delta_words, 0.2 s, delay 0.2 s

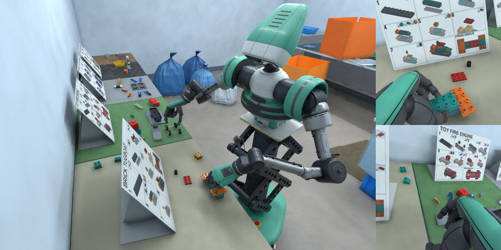R -79 611 1048, -9 94 -32, -96 0 27, 33, tips 15 14 124, 15 80 125, 7 43 75, -10 40 66, -22 39 60. L 111 700 713, -19 88 43, 93 2 37, 14, tips 17 -26 124, 15 -66 125, 7 -45 63, -10 -43 55, -22 -42 51. Base. Camera 754, 0 51 86, 100 0 0

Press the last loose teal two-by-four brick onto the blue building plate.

R left 59 down 9 near 27 tipnear 4 ccw 5 tipleft 1 open 1t500500500i500500500m500500499r500500500l500500499 L right 1 up 1 away 1 open 3t500502500i500497500m500500500r500501500l500500500 B500500500
